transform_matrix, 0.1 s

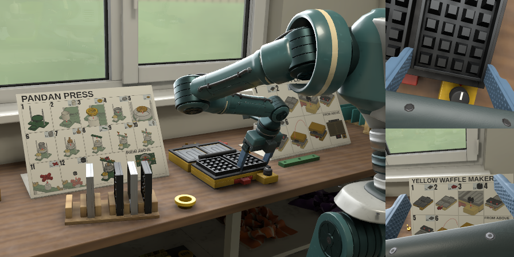R 488 -221 393, 89 44 -7, 45 -88 13, 110. L 428 177 55, 36 13 -93, 32 -95 0, 92. Base. Camera -841 688 563, 93 -23 -29, -23 -97 3
right matrix: 0.006 0.449 0.893 0.488 0.145 -0.884 0.444 -0.221 0.989 0.127 -0.070 0.393; gripper: 0.110
left matrix: 0.877 0.320 0.358 0.428 0.295 -0.947 0.125 0.177 0.380 -0.004 -0.925 0.055; gripper: 0.092
base: 0.000 0.000 0.000

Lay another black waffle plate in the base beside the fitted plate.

right matrix: 0.005 0.449 0.893 0.488 0.145 -0.884 0.444 -0.221 0.989 0.127 -0.070 0.393
left matrix: 0.874 0.320 0.366 0.428 0.296 -0.947 0.123 0.177 0.386 0.001 -0.922 0.055; gripper: 0.107
